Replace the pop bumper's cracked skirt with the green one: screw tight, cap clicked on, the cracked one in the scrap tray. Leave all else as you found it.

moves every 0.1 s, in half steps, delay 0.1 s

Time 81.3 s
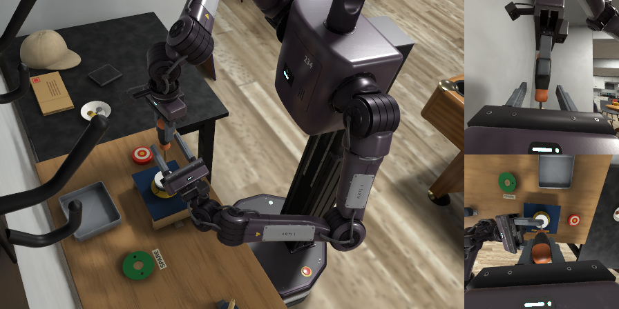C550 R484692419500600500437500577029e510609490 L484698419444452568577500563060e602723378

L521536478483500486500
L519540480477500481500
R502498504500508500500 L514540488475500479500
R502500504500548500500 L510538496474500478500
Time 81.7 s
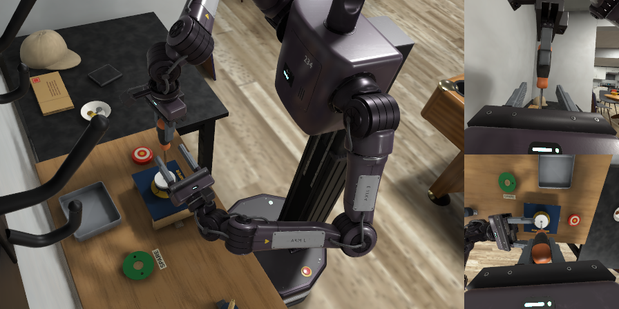C550 R484692418500600500437500577029e510609490 L487705414440466573577500564060e608719372

R502502504499590499500e487516499 L507538496471500478500
R500504506499610499500e494508497 L507538496470500477500
R502502504500614500500e497506494 L507536496473500477500
R503502503500614500500e498504493 L510534496473500477500
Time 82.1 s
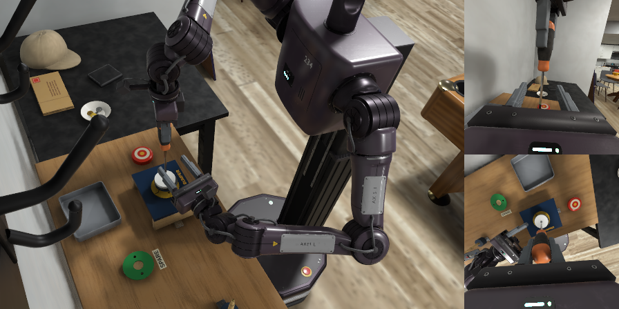C550 R484693419501600500488500599029e508611491 L489714413436493577577500564060e610714365

R501502501500614500500e500504494 L510534493473500479500
R502502504500614500500e501504493 L510534493474500481500
R502502504500614500500e498506493 L507530496478500482500
R502502504500614500500e498506493 L504518498486500486500
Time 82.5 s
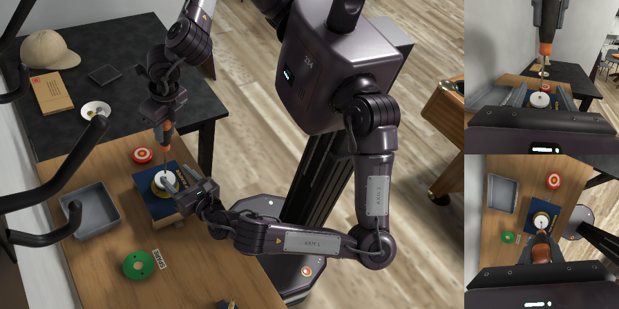C550 R484694418500600500568500573029e508611491 L490722411437518576577500564060e610708359

R500502503500614500500e498504493 L503506500493500493500
R503502503500614500500e500504494
R503502503500614500500e497506494 L503500503
R503502503500614500500e498506496
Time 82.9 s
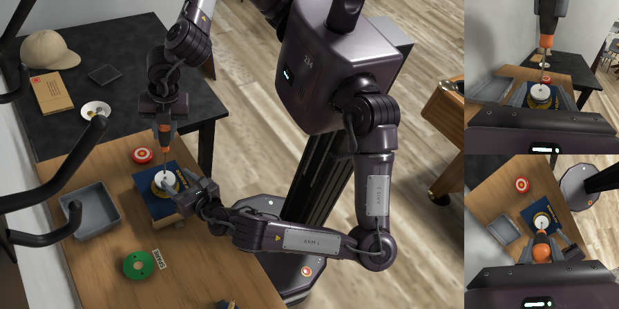C550 R484695418500600500600500496029e507612491 L491725410439527574577500564060e609706357

R500502503499614499500e493512496
R502504504499614499500e494512494
R502502504500606500500
R503500503500566500500
